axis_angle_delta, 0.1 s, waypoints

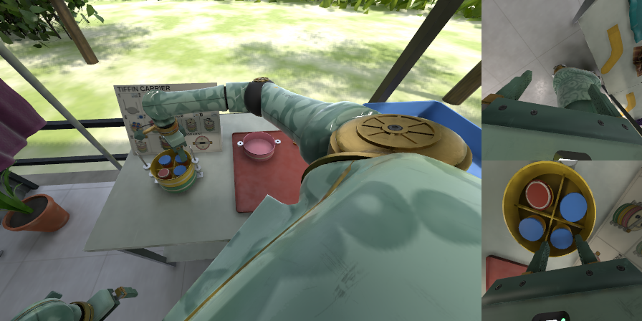R 548 -213 919, 0 0 -100, 99 -15 0, 50. L 343 218 769, 0 0 -100, 0 -100 0, 110. Base. Head -50 52. Camera 109 -57 1386, 40 -47 -78, -76 -65 0

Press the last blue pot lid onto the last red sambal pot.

right position: -0.2 -1.2 2.0; rotation: -0.19 0.10 -0.98 0.4
left position: 0.0 0.0 0.0
base: 0.0 0.0 0.0
